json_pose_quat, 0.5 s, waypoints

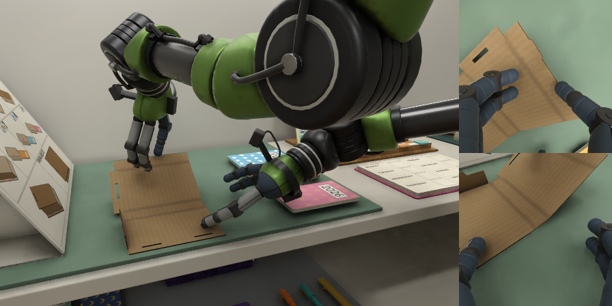R 502 207 30, 65 59 -49, 71 -69 12, 119, tips 0 -69 146, 12 67 146, -12 67 146. L 640 295 88, 27 6 -96, 68 -72 14, 42, tips 0 32 146, 12 -27 147, -12 -27 147. Base. Camera -38 465 300, 85 -43 -29, -46 -89 -2
{"right": {"position": [0.502, 0.207, 0.030], "rotation": [0.150, -0.783, -0.364, -0.482], "gripper": 0.119, "thumb": [0.000, -0.069, 0.146], "index": [0.012, 0.067, 0.146], "middle": [-0.012, 0.067, 0.146]}, "left": {"position": [0.640, 0.295, 0.088], "rotation": [0.022, 0.916, 0.375, 0.139], "gripper": 0.042, "thumb": [0.000, 0.032, 0.146], "index": [0.012, -0.027, 0.147], "middle": [-0.012, -0.027, 0.147]}, "base": [0.000, 0.000, 0.000]}

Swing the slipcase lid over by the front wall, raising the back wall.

{"right": {"position": [0.501, 0.205, 0.019], "rotation": [0.125, -0.781, -0.376, -0.483], "gripper": 0.117, "thumb": [0.000, -0.067, 0.147]}, "left": {"position": [0.605, 0.299, 0.117], "rotation": [0.083, 0.892, 0.370, 0.247], "gripper": 0.025, "thumb": [0.000, 0.021, 0.144], "index": [0.012, -0.028, 0.147], "middle": [-0.012, -0.027, 0.146]}}
